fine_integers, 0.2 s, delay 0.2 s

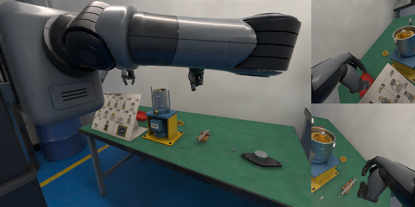R 583 -194 305, 0 -1 -100, 95 30 0, 7, tips 17 29 107, 25 62 108, 6 44 74, -13 40 66. L 553 254 340, 1 1 -100, -97 26 0, 12, tips 17 -27 124, 25 -66 125, 6 -44 75, -13 -40 66. Base. Camera -95 -498 456, 74 61 -27, 62 -78 -8
58290,-19368,30522,18528,25349,-99,745,1743,2883,10687,2534,6197,10810,560,4358,7425,-1312,4025,6613,55329,25382,33997,-19025,24851,100,1194,1664,-2660,12368,2527,-6649,12518,560,-4360,7452,-1312,-4037,6635,0,0,0

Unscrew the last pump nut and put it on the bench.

57934,-9862,32112,17909,25783,-113,838,1743,2883,10787,2532,6381,10839,560,4370,7420,-1312,4024,6712,55326,25397,33978,-19027,24861,88,1136,1663,-2696,12317,2532,-6607,12545,560,-4414,7386,-1323,-4035,6644,1,0,-2
